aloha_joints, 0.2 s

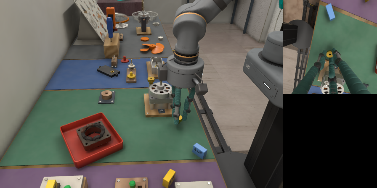R joints -95 99 37 101 -13 48 13, 430 130 37, 0 0 -100, 49 87 0, 23. Torso joints 697. Base. Camera 569 663 489, -3 -83 -56, -100 4 -1
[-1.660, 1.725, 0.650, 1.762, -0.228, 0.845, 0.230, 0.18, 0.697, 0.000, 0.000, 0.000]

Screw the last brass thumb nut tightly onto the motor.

[-1.629, 1.700, 0.596, 1.770, -0.241, 0.898, -0.010, 0.14, 0.697, 0.000, 0.000, 0.000]
